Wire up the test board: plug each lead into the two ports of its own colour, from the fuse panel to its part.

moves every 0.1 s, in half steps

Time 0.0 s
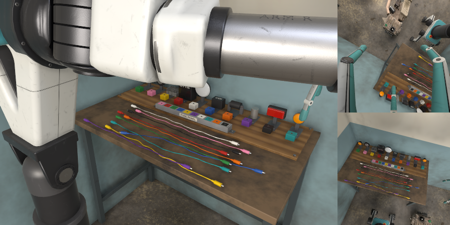C527 R596568386500600500420500559175t500404700i583548700m417548700e564515303

R496496500
R484502511500506500500t500506500i495497500m505497500
R465508531500516500500t500512500i490494500m510494500
R442518553500530500500t500512500i490494500m510494500
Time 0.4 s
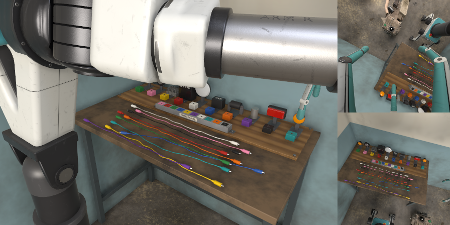C527 R594569389500600500422500563160t500414700i575543700m425543700e565515303

R423524572500540500500t500511500i491495500m509495500
R412530582500546500500t500511500i490495500m510495500
R406532586500550500500t500511500i491495500m509495500
R406532588500550500500t500511500i491495500m509495500
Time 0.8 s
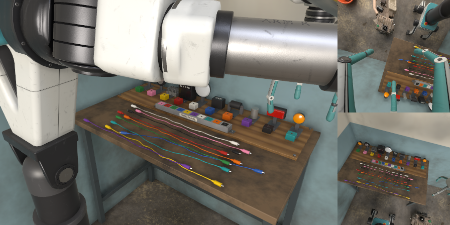C527 R581574401500600500440500580133t500428700i563537700m437537700e567518311

R404532587500552500500t500511500i491494500m509494500
R406530588502550501500t500511500i491494500m509494500e515520572
R406532586502550501500t500511500i490494500m510494500
R411528581502548501500t500511500i490495500m510495500
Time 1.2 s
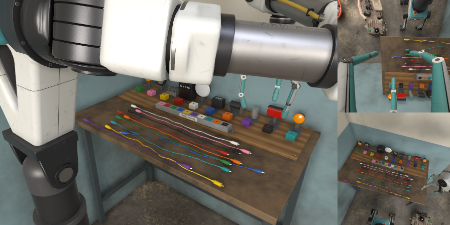C527 R567579415500600500464500593104t500443700i551529700m449529700e570522323

R418526574500544500500t500511500i490495500m510495500
R431522564500536500500t500512500i490494500m510494500
R443518552500530500500t500512500i490494500m510494500
R458512536502522501500t500512500i490494500m510494500
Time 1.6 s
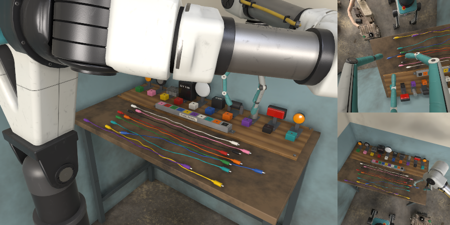C527 R556583425500600499483501599074t500458700i538522700m462522700e571526335

Rt500512500i489494500m511494500
Rt500512500i489494500m511494500
Rt500513500i489494500m511494500
Rt500512500i489494500m511494500
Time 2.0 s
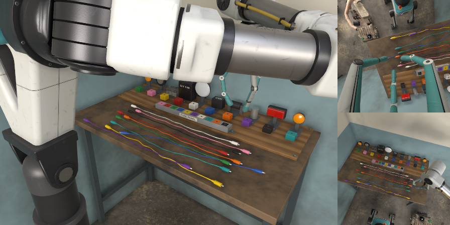C527 R554584427500600500487500599042t500475700i525515700m475515700e571527338

Rt500506500i490494500m510494500
Rt500504500i495497500m505497500
Rt500505498i495497498m505497498
Rt500501500i499499500m501499500
R494496499
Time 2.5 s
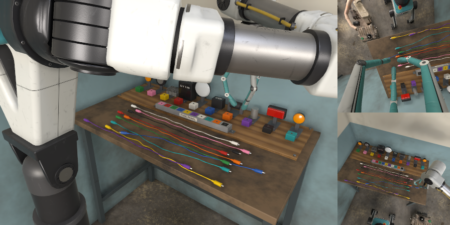C527 R554584427499600500487500599025t500482699i516510699m484509699e571527338

hold
hold
hold
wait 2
Re500488496
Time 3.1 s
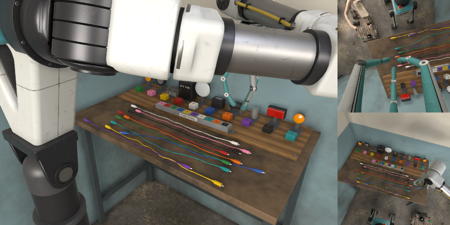C527 R554583427500600500487500599026t500481700i517510700m483510700e571527338

Re499482493
Re498476490
Re498476490
Re498476490
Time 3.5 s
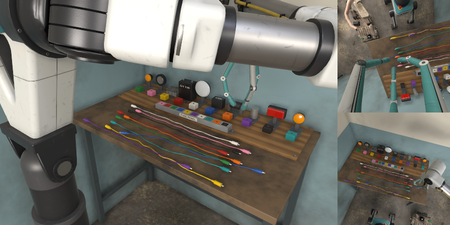C527 R554583427499600500487500599026t500481700i517510700m483510700e571524337

R498498499e497480492
hold
hold
hold
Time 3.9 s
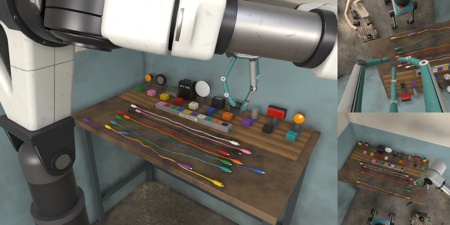C527 R554583427499600500487500599026t500481700i517510700m483510700e570521337

hold
hold
B502503503
B506510514
B512522528
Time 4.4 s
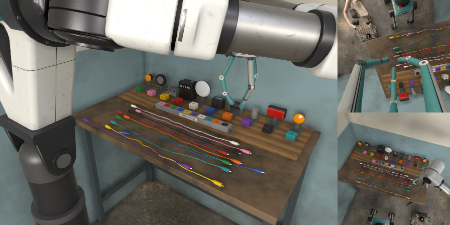C527 R553583429499600501486499599026t500481700i517510700m483510700e570521341

B517534543
B522545555
B526553565
R487494505499500497500 B529557571
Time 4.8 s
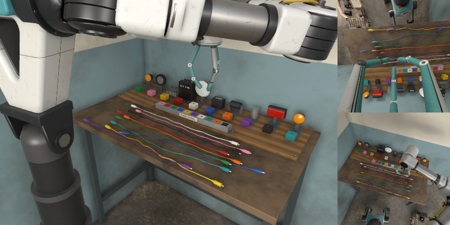C527 R528583470499600500468500595026t500481700i517510700m483510700e563521381

B529558573
B529556572
B527553568
B524546561
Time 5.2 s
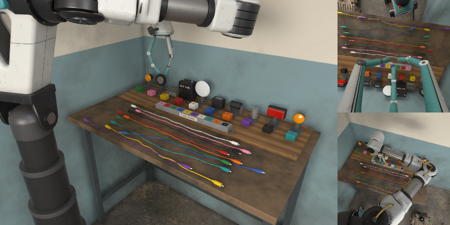C527 R491583511500600500450500586026t500481700i517510700m483510700e544521430

B519538550
B514528537
B509517522
hold
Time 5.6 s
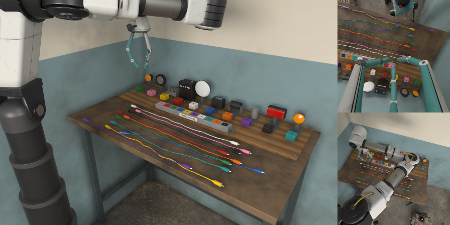C527 R472583527501600500442501581026t500481700i517510700m483510700e530521454

hold
hold
hold
hold
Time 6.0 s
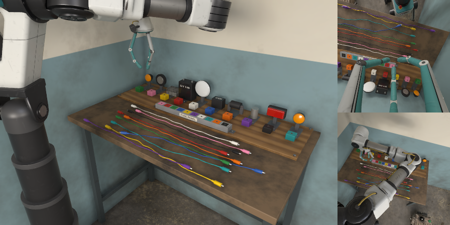C527 R475584526499600500442500581026t500481700i517510700m483510700e531521454

hold
hold
hold
hold
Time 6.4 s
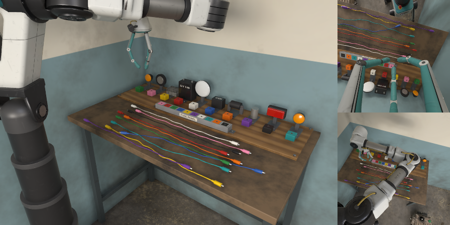C527 R473583526500600500442500581026t500481700i517510700m483510700e530521455

hold
R491520516
R483544534500502500500
R474574556501510503500
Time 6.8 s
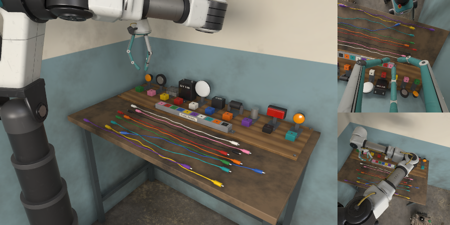C527 R472587529500600500442500582026t500481700i517510700m483510700e529522456

R467592571501518507500
R467606577504526511500
R466612579505532513500
R468616580507538514500
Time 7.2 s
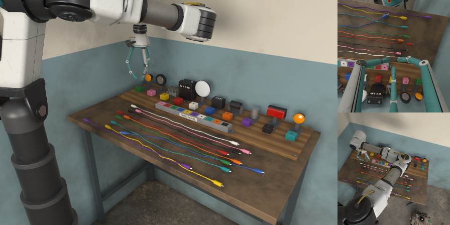C527 R467604541494600501454496589026t500481700i517510700m483510700e522531463

R470616574506542516500
R472610564508546517500e465556515
R477602553507548518500e473548506
R483590540507548518500e481546494
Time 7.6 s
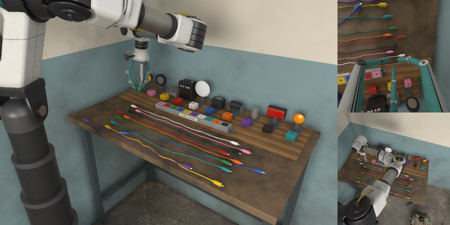C527 R462621552486599506478491597026t500481700i517510700m483510700e516540467

R487578529507548518500
R489568519507548518500
R493560512507548518500
R496554505506540516500
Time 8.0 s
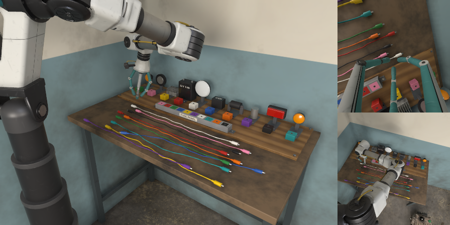C527 R460632556479597514505487599026t500481700i517510700m483510700e514547464

R499548502504530511500
R498534499504518506500
hold
R496504498502504501500
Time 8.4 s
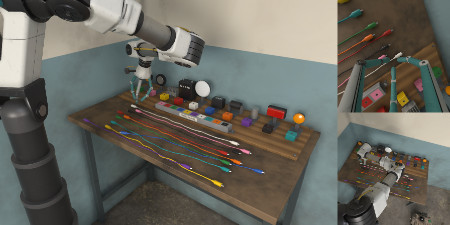C527 R460638557477596518515486598026t500481700i517510700m483510700e514550461

hold
hold
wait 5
R485508509502500501500t500502499i498499499m502499499
R474520519503500503500t500512496i485492495m515492495
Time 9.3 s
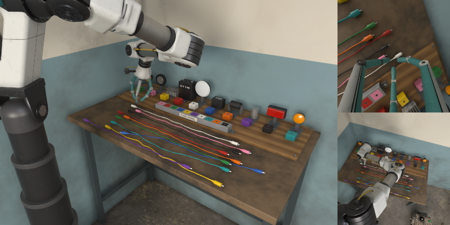C527 R459638557476595518516485598023t500482699i515509699m485509699e514551461

R467532525t500503500i498499500m502499500
R469536526505502504500t500508498i489494497m511494497
R475534518t500496502i505503502m495503502
R482530512
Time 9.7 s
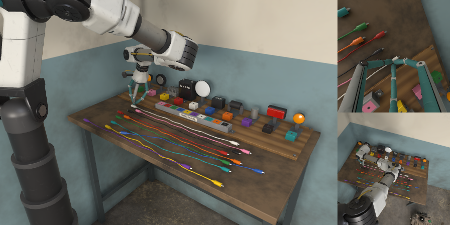C527 R455644562474595520517484597009t500487698i509505698m491505698e509554464

R489522506
R492518503500500500500i503501501
R496514500
R496514498
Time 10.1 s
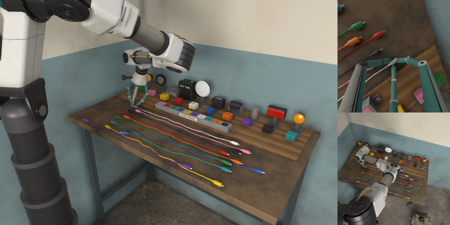C527 R454647562474594520517484597017t500485699i513507699m487508699e507556465

R496512500
R493512501
R492510503
R490508502i497499500
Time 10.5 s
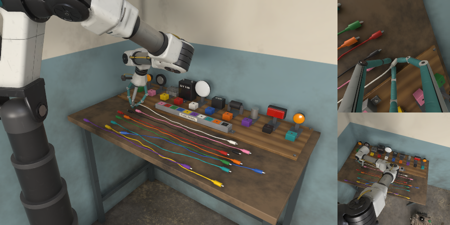C527 R453648563474594521517483597019t500485699i515509699m487508699e506557466

Ri497498500
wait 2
Ri499497501
Ri500497501
hold
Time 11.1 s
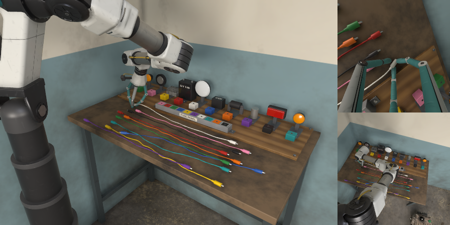C527 R453648564474594521517483597018t500485699i512509699m487508699e505557466

Rt500502501i501498501m502499501
R498506495501500503500t500504500i501499500m504498500
R498506495504500506500t500505500m504497500
Rt500503499i498497500m503498499
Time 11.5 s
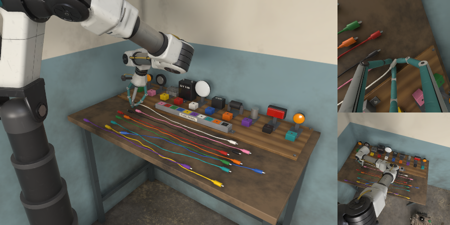C527 R453648564473594522518483597014t500489700i513509699m489507700e506557465

R495506496t500506497i491494497m508494496
R495506496501498503500
R495502496m508495497
R498488495t500506498i492494498m510495497
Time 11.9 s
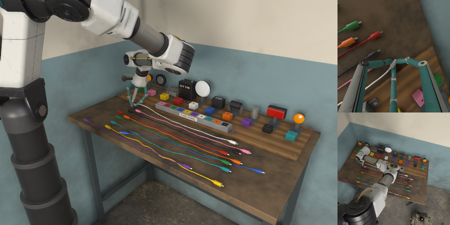C527 R452648564471593523517481597011t500490698i511508698m489506699e507557464

R501468494t500507498i490493497m511495496e516482498
R503446493t500508498i489492497m512494496e525474498
R505432493t500507498i489494496m510494496e528468497
R502444494
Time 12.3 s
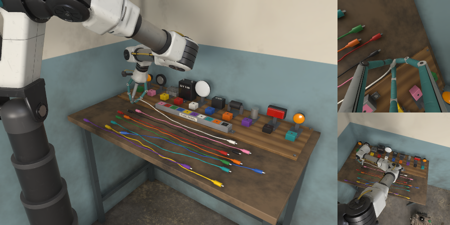C527 R453641563471593523517482597010t500490699i512507699m490506699e510554464

R500466496
hold
hold
hold
R499496497
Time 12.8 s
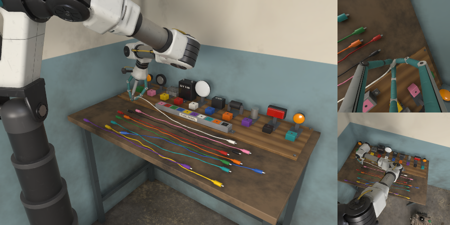C527 R453638563471593523517482597010t500490699i511507699m490506699e511553464

R499492497t500509496i486493494m512493495
R508472492497502497500t500515494i479488491m519489492
R520446485494504493500i479488490m520488491
R544428469486510487500i479487490
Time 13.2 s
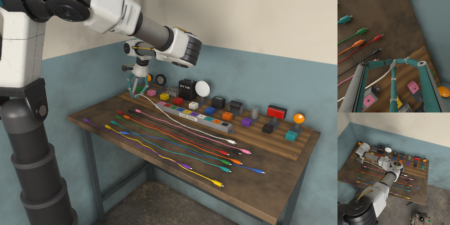C527 R455634562473594522518483597009t500491698i511507699m491506698e512551463

R566422452478514480500m520488491
R587428440473516477500
R599436432473516477500t500516494i477487489m522488490
R608446427473516477500t500518493i474485487m525486488
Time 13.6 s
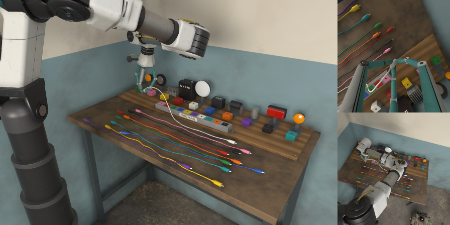C527 R470624552485598511525493597009t500491698i511507699m491506698e518544461

R610454426475516478500t500516494i476486489m522487490
R615462425475516478500t500514495i478488490m520488491e539454471
R617468426475514478500
R619474427475514478500
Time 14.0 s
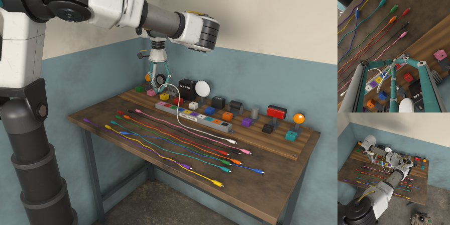C527 R489618540497600498533502594009t500491698i511507699m491506698e524537456

R618476429475514478500
R620482430475516476500
R621486432474518476500
R622492435470518474500
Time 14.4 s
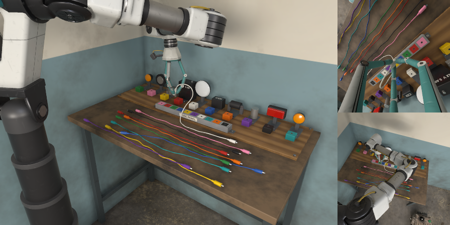C527 R509616528508598485542511590009t500491698i510507699m491505698e528533452

R620496439469520471500
R612502448465520470500
R601508457466522468500i476487488m521487490e480506535
R583514470464522467500t500517493i473485486m524486488e466512553
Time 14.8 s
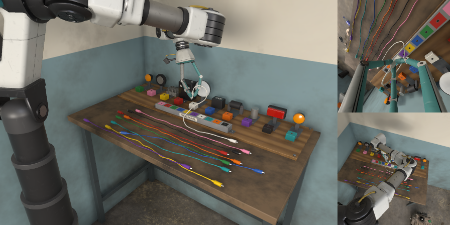C527 R528616519520592466554519582009t500491698i510507699m491505698e527533454

R565520480466520468500t500520492i470483484m527484486
R548528490474516476500t500518493i473484486m525486488
R532530496483510484500t500515495i476486488m522487491
R519524497t500513496i478487489m519489492
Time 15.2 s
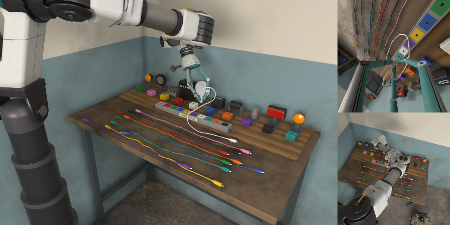C527 R536620517527583452563523574008t500491698i510506698m491505698e521535462

hold
R503504497t500514495
hold
hold
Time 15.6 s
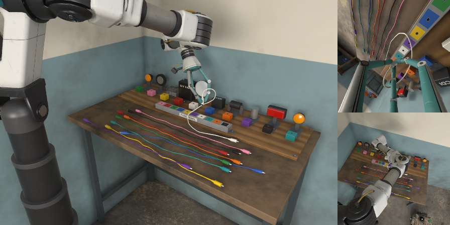C527 R537622517528582450563523574009t500490698i510506698m490505698e520537463

hold
hold
hold
hold
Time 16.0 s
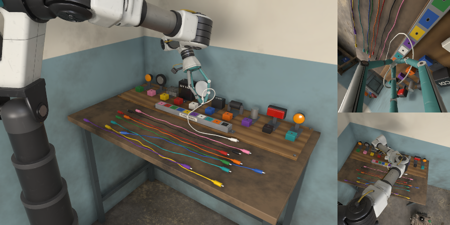C527 R537622517528582450563523574009t500490698i510506698m490505698e520537463

hold
hold
hold
hold
R492516503502500501500
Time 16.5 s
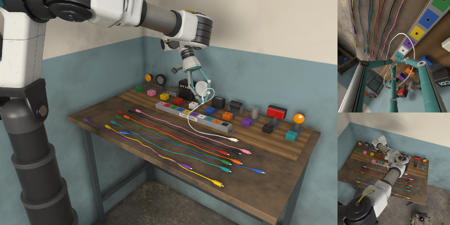C527 R537622517528582451563523574009t500490698i510506698m490505698e520537463

R489534506505500504500
R486550507506502507500
R489554506505502509500
R493548501
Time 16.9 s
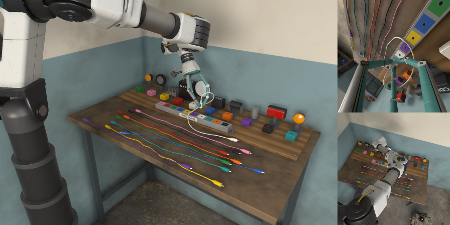C527 R536628518525584452563523574009t500490698i510506698m490505698e518539464

R499540497505500504500
R502530494
R505520493
R506512492
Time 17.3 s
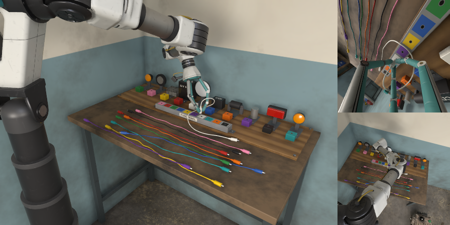C527 R536634518524585453563523574009t500490698i510506698m490505698e517542464

R506508492500500500500
R503508497
R500506500i477487488
R494504499
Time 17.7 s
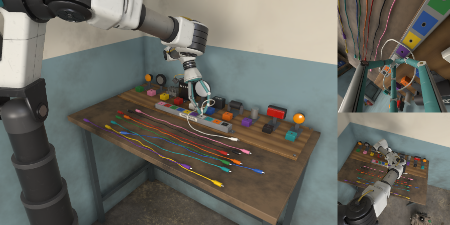C527 R537636518523585453563523574009t500490698i510506698m490505698e517542464

R492504494
R497504492t499516494i475485487m523488490
R502506494t499519493i473483485m526487488
R503506499t499521491i471481483m530486486
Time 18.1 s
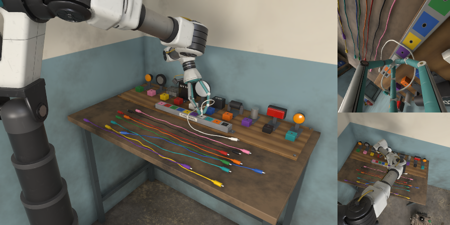C527 R537637517524585453563523574008t500490698i509506698m490504698e517543464

R498506504
R494506499
R491506496t499521492
R494506493
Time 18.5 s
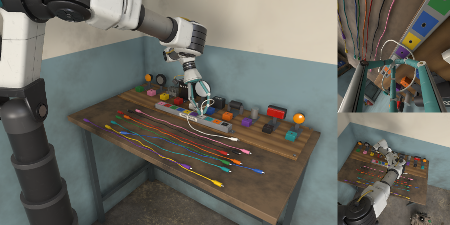C527 R537637517524585453563523574007t500491698i508506697m490504698e516543464

R498506495
R500508496
R499508497
Rt499521492i473481485m531487486
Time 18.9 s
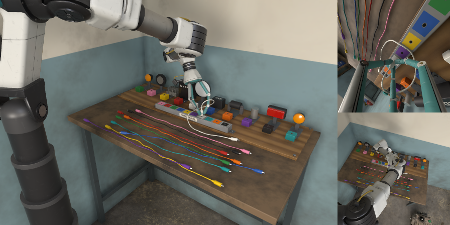C527 R537638517524585453563523574007t500491698i508506697m489504698e516543464

hold
hold
R496500498t499511496i486490493m516493494
R496496500t500501500i499500500m500500501
Rt500499500i501501500m499500500
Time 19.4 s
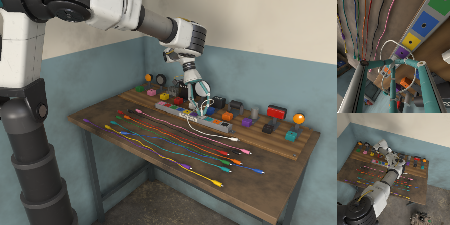C527 R537638517524585453563523574009t500490698i508505697m488504699e516543465

R498494499502500501500m501500500
R502490496511500505500i501500500m501500499
R503484493521500511500e544476454
R505480489530500515500
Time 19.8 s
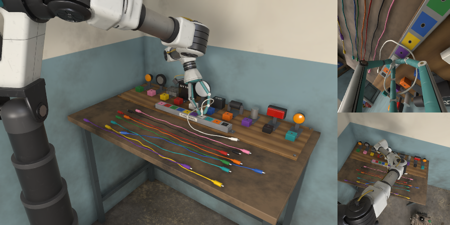C527 R537637518522588457562522575012t500489698i509506697m487505699e519542461

R503476488536500518500m502499499
R503476488536500518500i499500500
R503476488536500518500m502498499
R502476490536500518500m502498499
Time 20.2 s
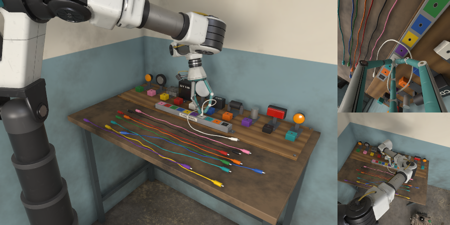C527 R538635517513596474560513579011t500489698i510507697m488505699e529536448

R501474487537500520500t500501499i498499499
R501474487537500520500
R503474488536500518500m502499499
R499480491525500513500t500500501m501500500
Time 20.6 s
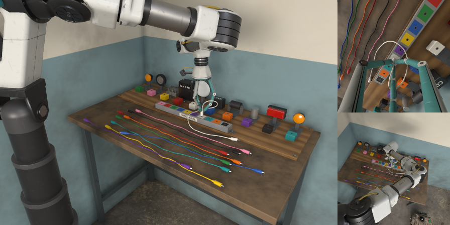C527 R537632517504600491560504580008t500490697i508506697m489504698e535530434

Rm500500501
Rt500498501i502501501m498502501
Rt500497501i503501502m498503501
hold
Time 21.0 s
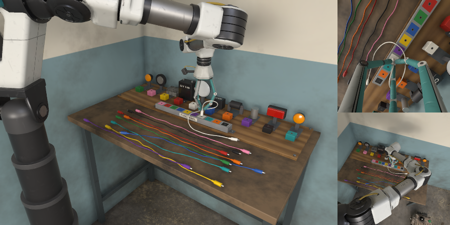C527 R537631517500600500560500580012t500488698i510506698m488505699e537528429

Ri502501501
Rt500499501i502501501
Rt500503501i498498501m504498500
Rt500504500
